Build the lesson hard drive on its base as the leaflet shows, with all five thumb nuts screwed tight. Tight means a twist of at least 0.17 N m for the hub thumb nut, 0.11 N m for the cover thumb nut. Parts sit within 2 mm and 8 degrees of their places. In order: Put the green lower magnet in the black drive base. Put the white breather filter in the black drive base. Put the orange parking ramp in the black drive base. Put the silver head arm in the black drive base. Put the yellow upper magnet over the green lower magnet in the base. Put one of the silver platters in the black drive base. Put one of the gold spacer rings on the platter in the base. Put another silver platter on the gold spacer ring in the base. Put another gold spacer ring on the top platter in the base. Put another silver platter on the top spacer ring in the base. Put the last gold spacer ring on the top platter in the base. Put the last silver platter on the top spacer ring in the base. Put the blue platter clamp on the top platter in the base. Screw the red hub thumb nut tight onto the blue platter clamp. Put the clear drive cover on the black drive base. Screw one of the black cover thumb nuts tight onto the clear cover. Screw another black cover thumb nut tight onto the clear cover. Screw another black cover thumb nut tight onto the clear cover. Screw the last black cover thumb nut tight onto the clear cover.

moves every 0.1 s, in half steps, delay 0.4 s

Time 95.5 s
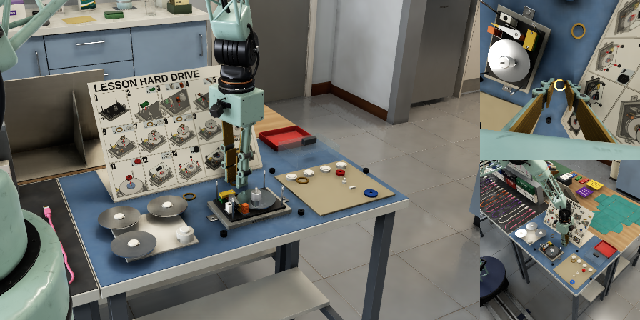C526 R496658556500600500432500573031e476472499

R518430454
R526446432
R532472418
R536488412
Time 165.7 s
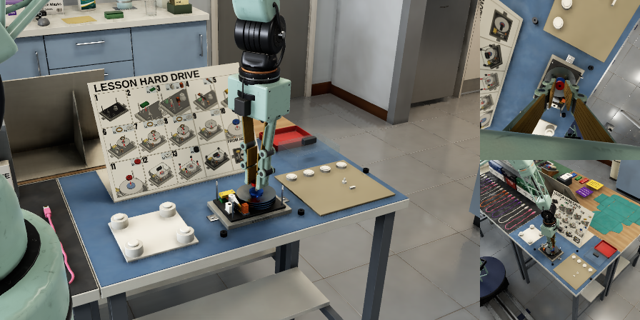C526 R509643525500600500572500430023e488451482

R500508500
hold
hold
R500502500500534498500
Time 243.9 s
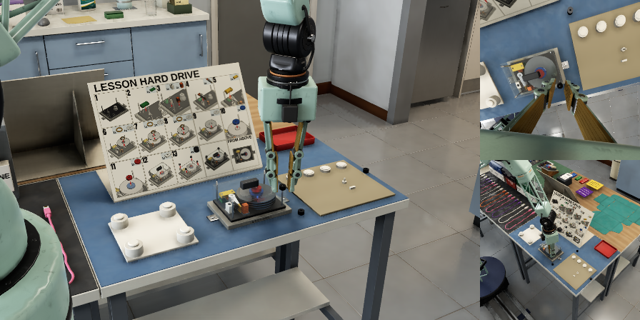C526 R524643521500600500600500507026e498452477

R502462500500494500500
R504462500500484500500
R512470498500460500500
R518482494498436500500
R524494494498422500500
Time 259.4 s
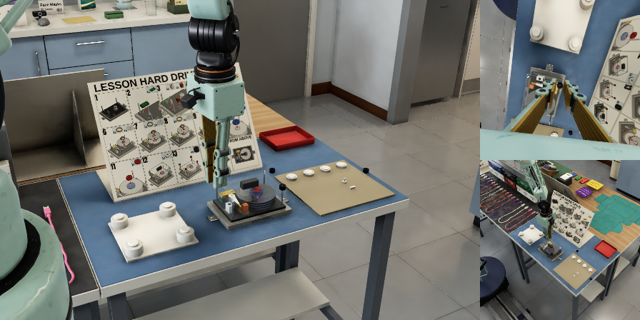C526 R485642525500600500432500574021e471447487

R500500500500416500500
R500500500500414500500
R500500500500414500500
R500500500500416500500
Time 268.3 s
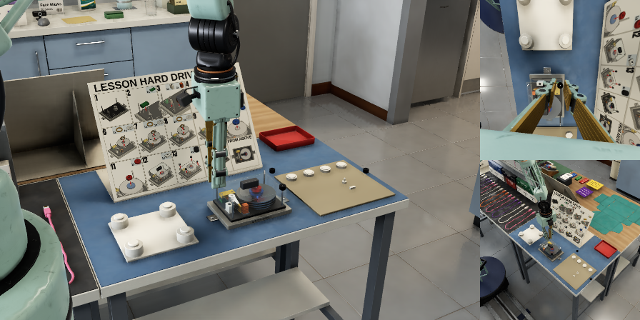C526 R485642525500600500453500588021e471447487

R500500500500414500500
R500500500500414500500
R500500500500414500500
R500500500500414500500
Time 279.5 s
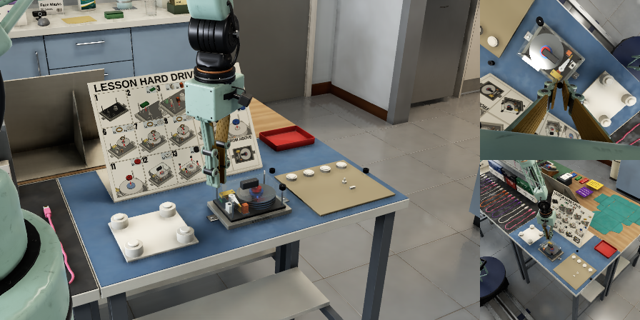C526 R485642526500600500442500419014e471447487

R500500498500586502500
R500500498498584502500
R500500498498584500500
R500500498498584500500
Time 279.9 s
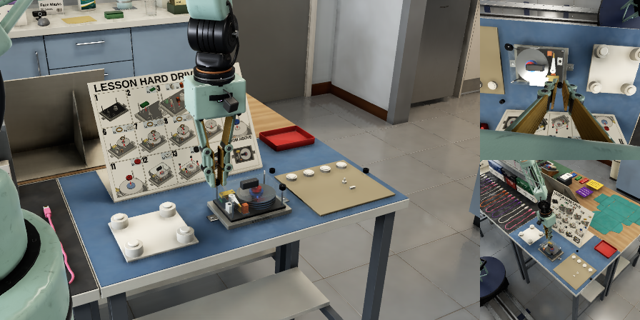C526 R485642526501600501403501475014e471447487

R500500498502586500500
R500500498500586500500
R500500498500586500500
R500500500498584502500
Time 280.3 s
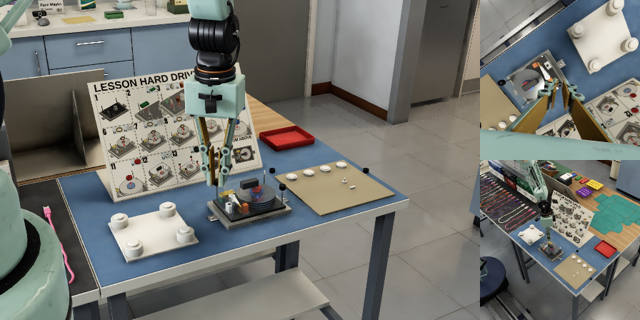C526 R486642526500600500404500528014e471447487

R500500500500584502500
R500500498500584500500
R500500498500586498500
R500500500500586500500
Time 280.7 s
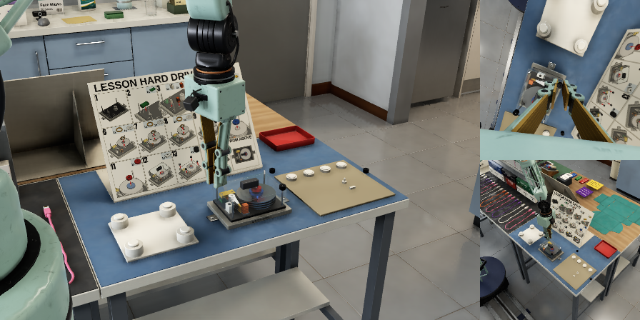C526 R486642525501600501445500584014e471447487

R500500500500586504500
R500500500500586502500
R500500500500586500500
R500500500500586500500
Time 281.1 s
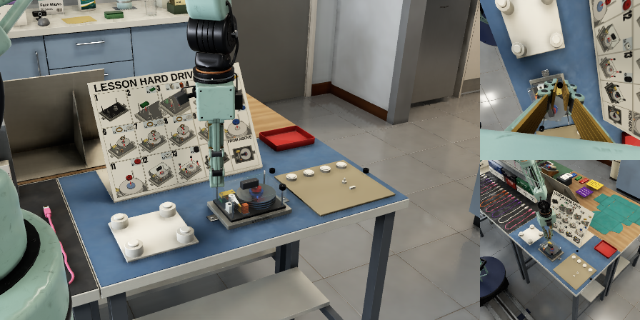C526 R486642525501600500503500600014e471447487

R500500500500584500500
R500500500500584500500
R500500500500582500500
R500500500500558500500
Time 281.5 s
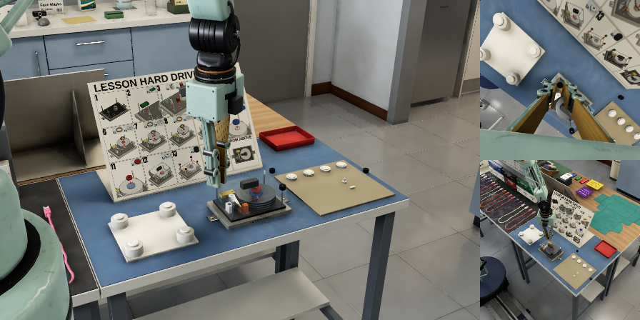C526 R486642525500600500561500579015e471447487

R500500500500526500500
hold
hold
R500500500500500500515
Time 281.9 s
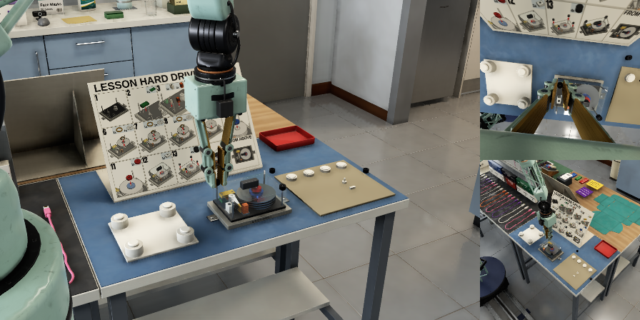C526 R486642525500600500593500538015e471447487

R500500500500500500511
hold
hold
hold
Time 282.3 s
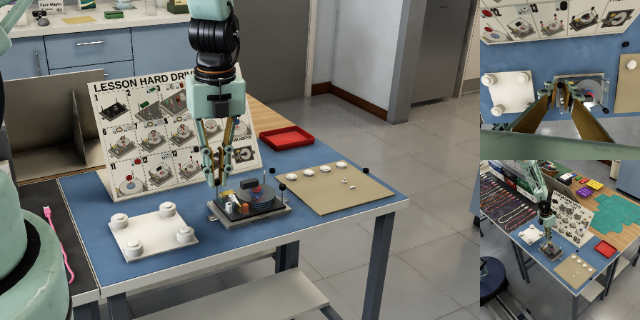C526 R486643525500600500596500527015e471447487

R500490500
R500478500
R506472506500486500500
R512476516500468500500
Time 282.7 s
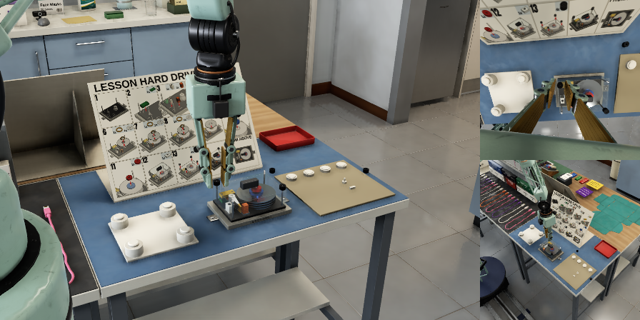C526 R486643525500600500596500527026e471447487

R522484528500446500500
R528490536500430500500
R532496542500422500500
R534498542500420500500
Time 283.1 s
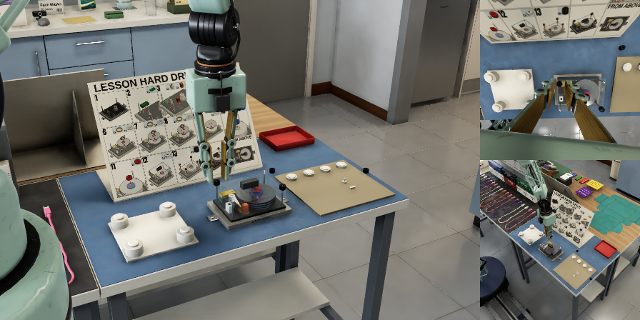C526 R486638526500600500594500534026e471444485

R532498542500420500500
R532500540502420498500
R532502542502420498500
R532500542502418498500
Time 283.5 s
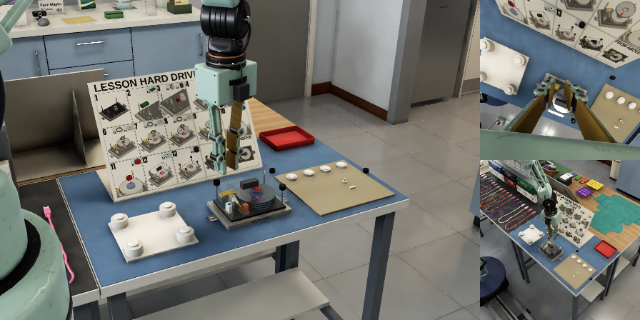C526 R493636535499600500561501579026e474446485

R534498542502420500500
R532500540502420500500
R534502540502420498500
R534502542502418498500
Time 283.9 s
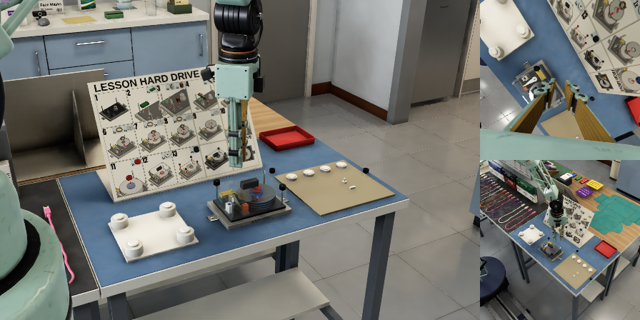C526 R499636544500600499506501600026e476451487

R534502544502416498500
R534506544502414500500
R532508544502416500500
R534510544504416500500
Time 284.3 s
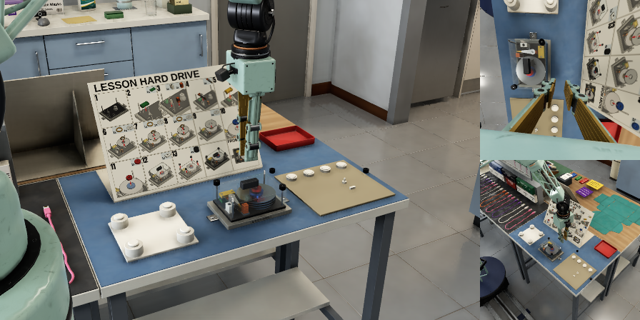C526 R506636552500600499450501587026e479456489

R534514544504416498500
R534518544504416498500
R532526540502420498500
R530536534502432498500
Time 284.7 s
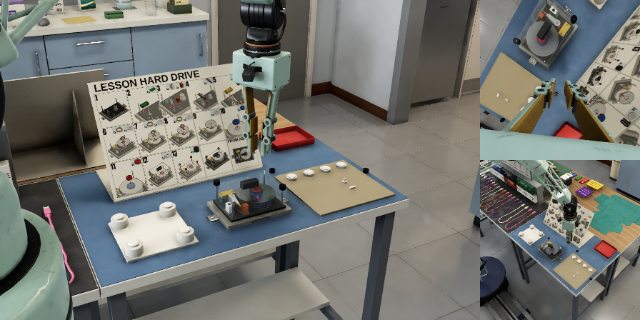C526 R512637560499600499413500549026e482461491

R522542526504450498500
R512536514504472498500
R504524506504488498500
hold
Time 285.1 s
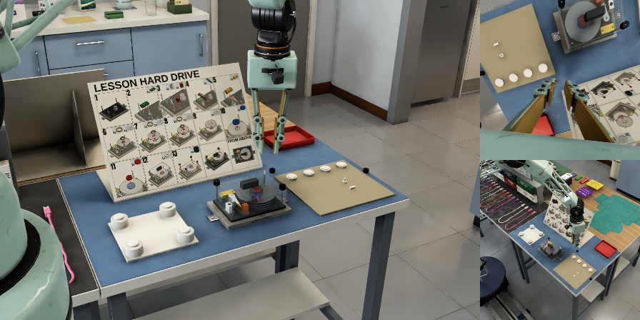C526 R519643570499600499401499486026e486474496

hold
hold
hold
hold
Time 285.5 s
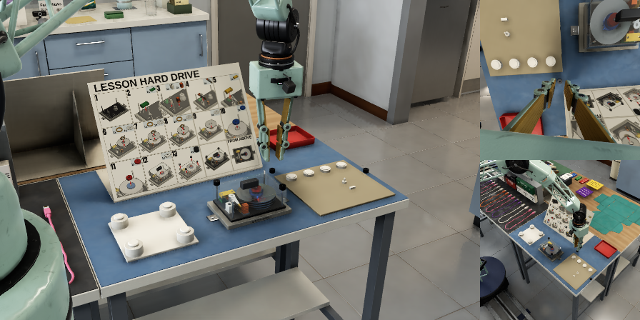C526 R521648572500600500404500472026e487478497

R502514500
R502530500
R502540500
R500538500
R500530500
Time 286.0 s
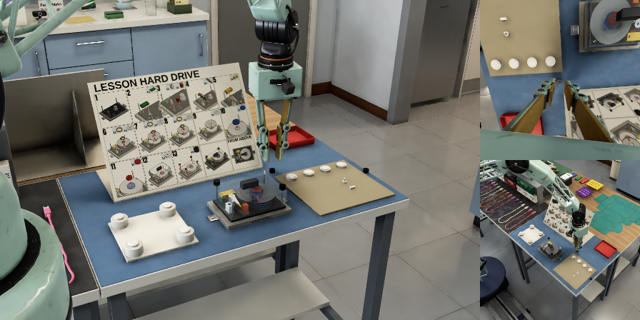C526 R521648572500600500404500473026e487479498

R500524498500500500500
R500512500
hold
hold
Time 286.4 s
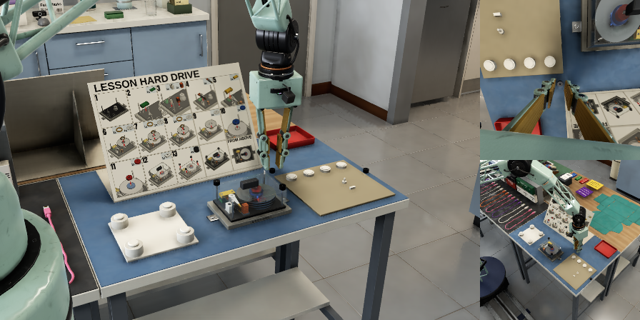C526 R521656572500600500404500473026e488485499

R500500500
R500500500500500500474
hold
hold
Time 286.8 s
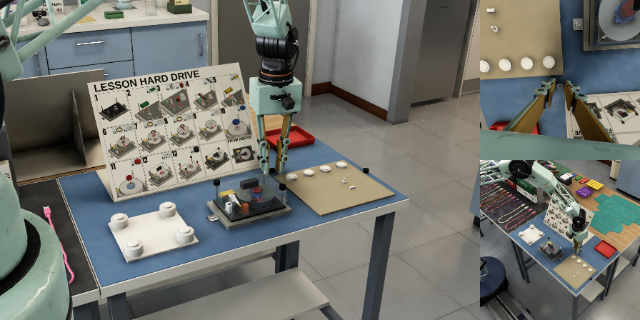C526 R521658572500600500404500473026e488486500

hold
hold
hold
R500484500
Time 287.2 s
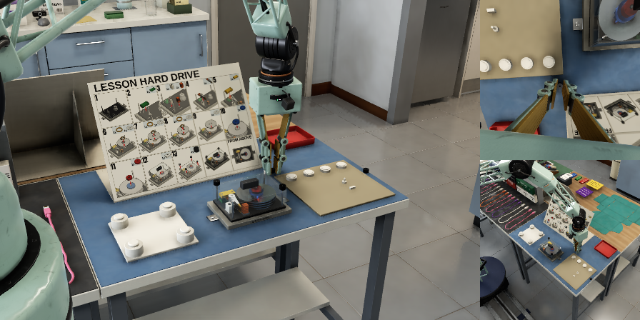C526 R521658572500600500404500473014e488486500

R498466498500498500500
R494436486500488500500
R488420468500472500500
R478418444498450500500
R470432424496432502500
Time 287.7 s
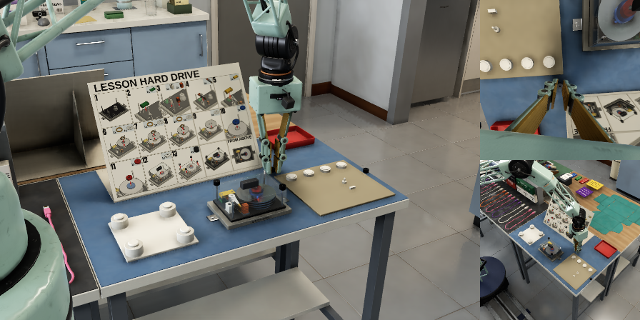C526 R521655572500600500404500472013e488483499

R466458414496422502500
R464472410494418502500
R464484410494416502500
R462490410494416502500
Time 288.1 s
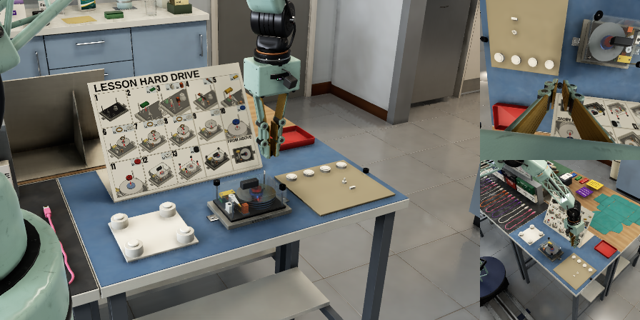C526 R517640562501600502418502443013e485464492

R464496408496416502500
R464500408496416502500
R464502410496418500500
R462502410494418500500
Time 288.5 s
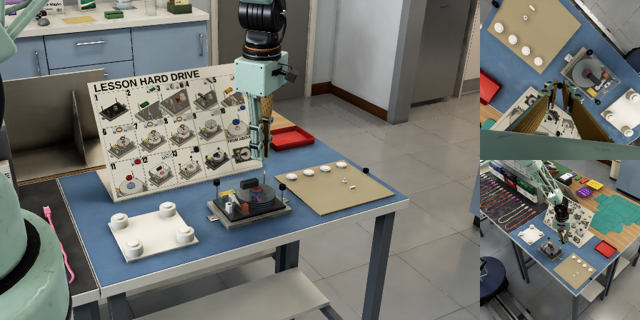C526 R510635543501600502465502407013e483450484

R464502412494418500500
R466504414496422502500
R472510426496434502500
R478512442496448502500
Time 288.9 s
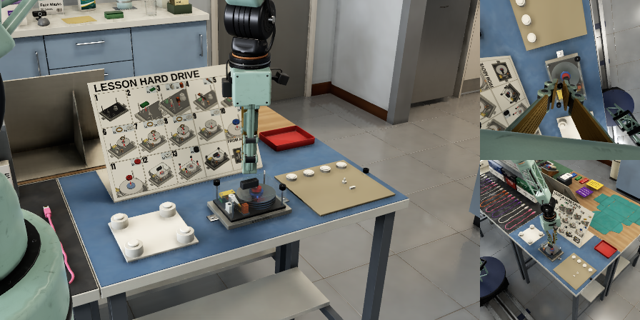C526 R504635526501600502516502401013e482444480

R484516464496466502500
R492516480496482502500
R496510492
R500504498500498500500
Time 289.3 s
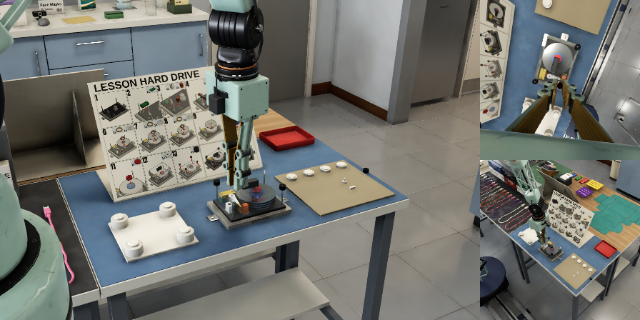C526 R497636510501600502564501423013e481439477

hold
R500500500
hold
hold
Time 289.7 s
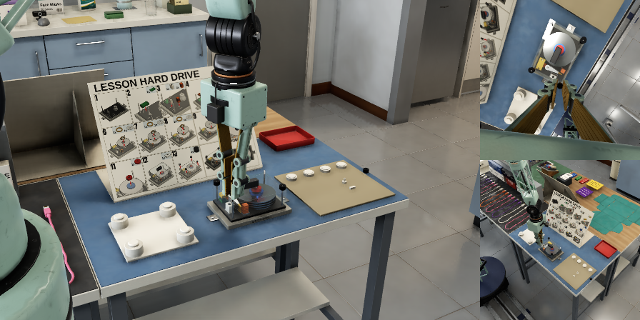C526 R496639506500600500573500432013e482440477

hold
R500504500
R500508500
R500512500
R500512500
R500512500
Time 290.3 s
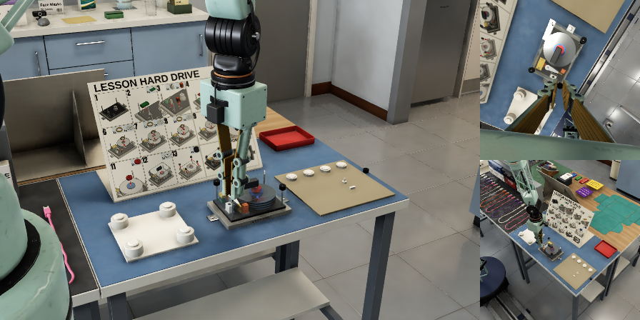C526 R496639506500600500573500432013e482441478

R500514500
hold
hold
hold
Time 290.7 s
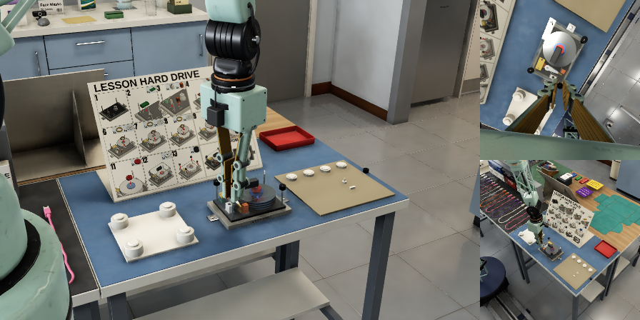C526 R496641506500600500573500432013e483442478

R500502500500534500500
R502502500498568500500
R502502500500584500500
R500502500500584500500
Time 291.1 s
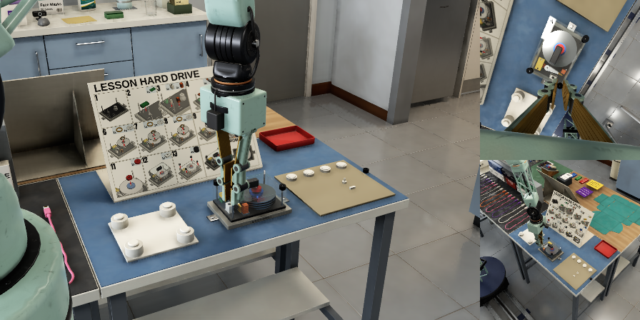C526 R496642506500600501573500432013e483443479

R500502500500584500500
R500500500500584500500
R500500500500584500500
R500500500500584500500
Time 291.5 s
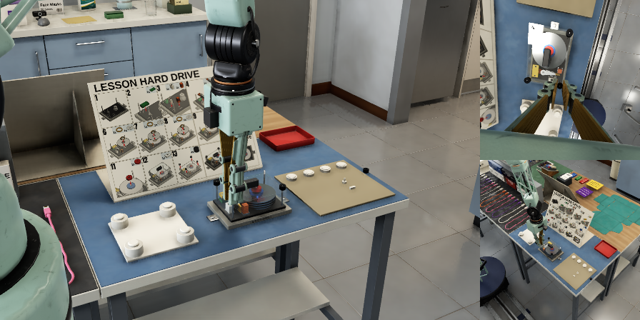C526 R496642506500600500542500409013e483443479

R502500500500584500500
R500500500502584502500
R500500500500584500500
R502500500496584496500
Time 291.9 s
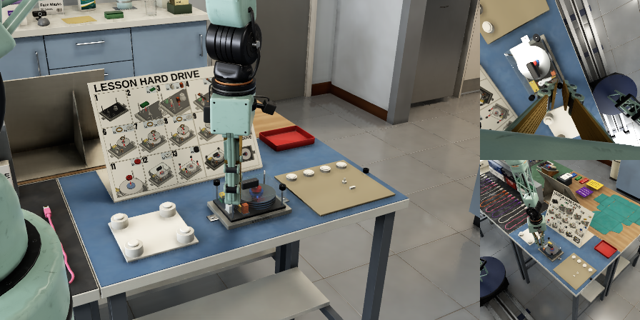C526 R496642506500600500475500403014e482443480

R500500500500584500500
R498500500504584504500
R500500500502584500500
R502500500496584498500
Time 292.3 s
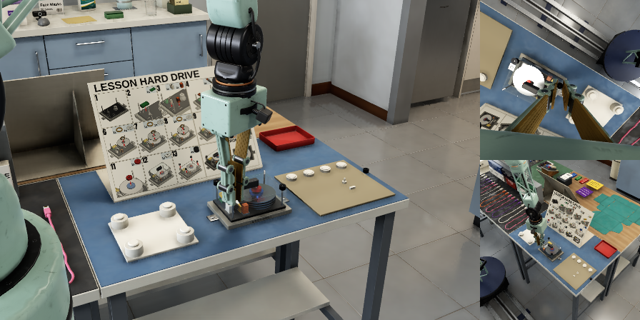C526 R496642506501600499424500435014e482443480

R500500500498584500500
R500500500504584502500
R500500500502586500500
R502500500496584498500
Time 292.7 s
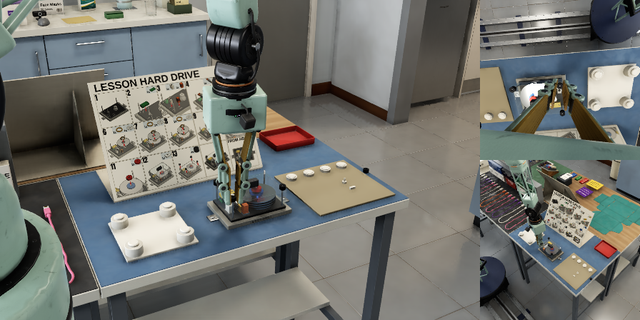C526 R496642506501600500401501489014e482443480

R502500500498584502500
R500500500504584500500
R502500500502584498500
R502500500498584498500
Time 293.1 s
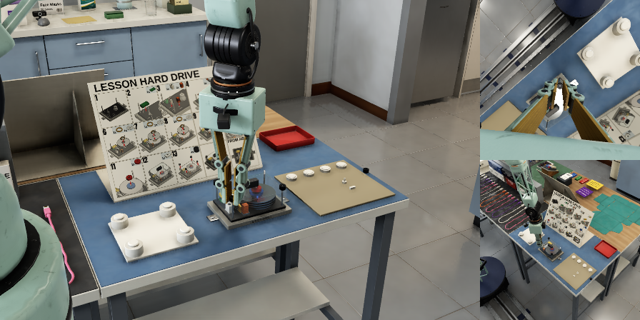C526 R495642506500600501409500541013e483443479

R502500500498584502500
R500500500502586502500
R502500500502586496500
R502500500500584498500
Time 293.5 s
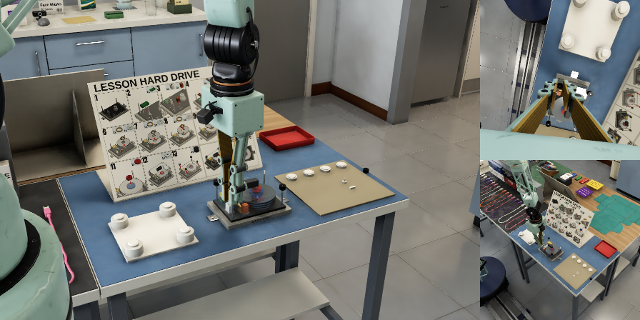C526 R495642506501600500455501589013e482443480

R500500500500584504500
R500500500500586504500
R502500498500586496500
R502500500498584496500
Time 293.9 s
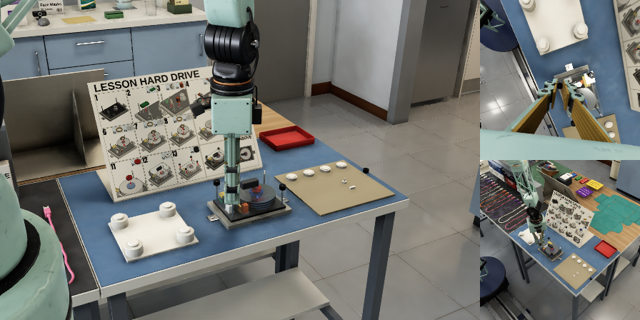C526 R495642506502600500514500599014e482443480

R500500500502584502500
R500500500502584504500
R502500500500584498500
R502500500496584496500
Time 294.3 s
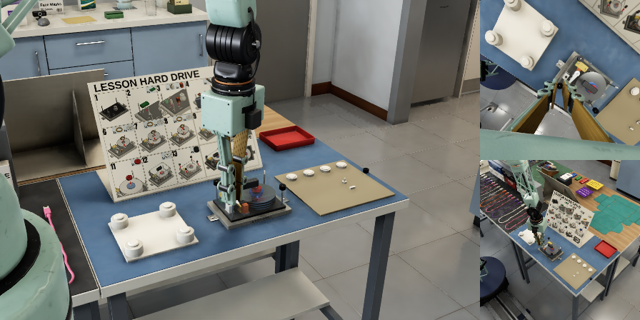C526 R495642506501600500568499573014e482443480

R500500500500584500500
R500500500504574502500
R500500500502544500500
R502500500496516498500
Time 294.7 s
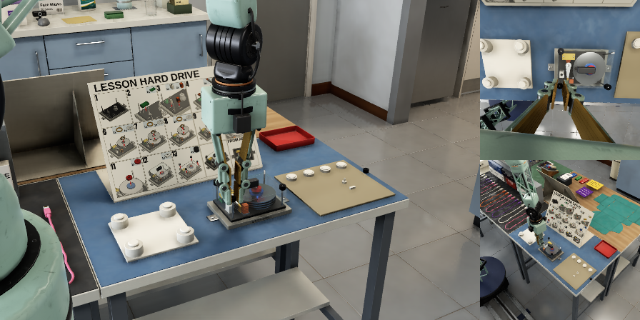C526 R496642506501600499598499521014e482444480

R500500500
hold
hold
R500500500498500498514
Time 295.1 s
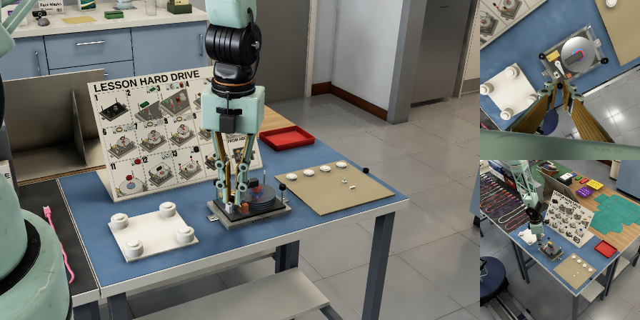C526 R496642506500600500598500480014e483443479

R500500500500498500507
hold
hold
R500500500500490500500
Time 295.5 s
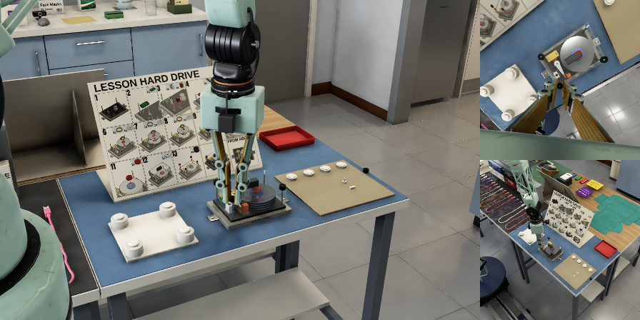C526 R496642506500600500598500479013e482444480

R500500498500460500500
R500500498500432500500
R500498500500418500500
R500498500500414500500
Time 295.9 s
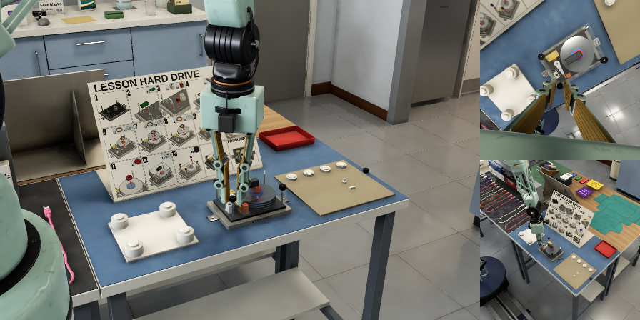C526 R496642506500600500598500480021e483443480

R500500500498414500500
R500500500498414500500
R500500500500416500500
R500498498500416500500
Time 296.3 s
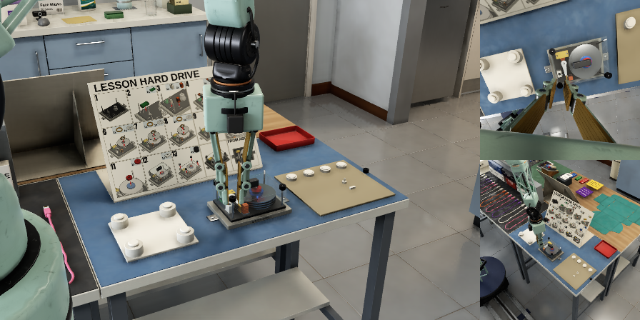C526 R496642506500600501598500520021e483443479

R500500498500416500500
R500500500500416500500
R500500500500416500500
R500500500500416500500
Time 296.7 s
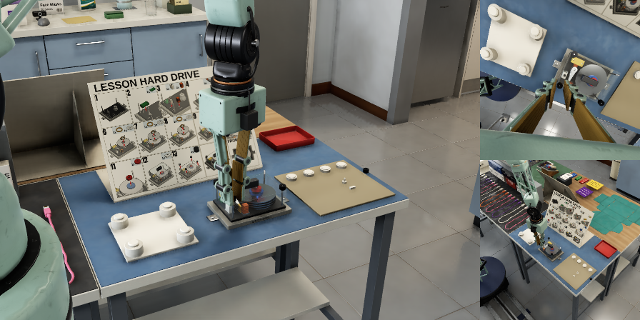C526 R496642506500600500562500579021e483443479

R500500500500416500500
R500500500500416500500
R500500500500416500500
R500500500500416500500
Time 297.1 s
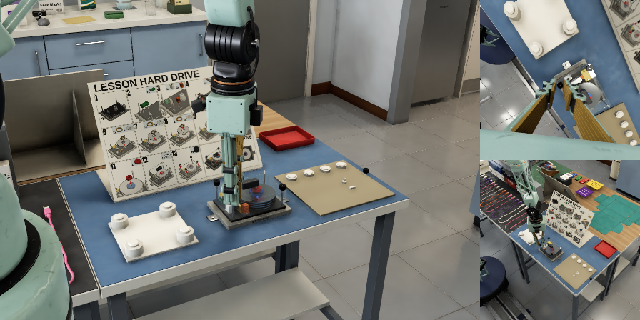C526 R496642506500600500505500600021e483443479

R500500500500414500500
R500500500500414500500
R500500500500416500500
R500500500500416500500
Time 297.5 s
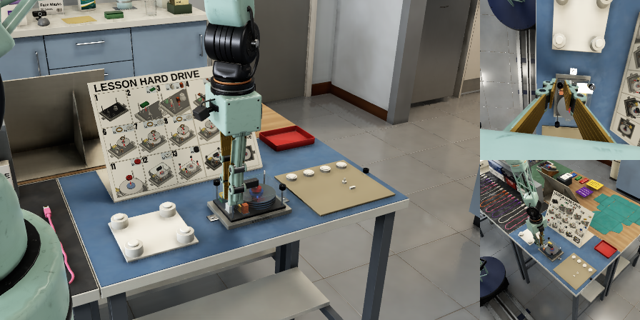C526 R496642506500600500447500585021e483443479

R500500500500416500500
R500500500500416500500
R500500500500416500500
R500500500500416500500
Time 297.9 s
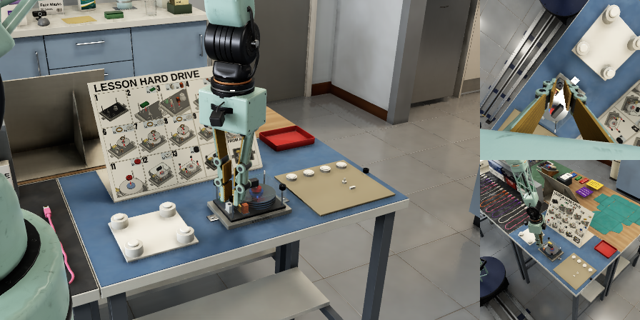C526 R496642506500600500407500538021e483443479

R500500500500416500500
R500500500500416500500
R500500500500416500500
R500500500500414500500
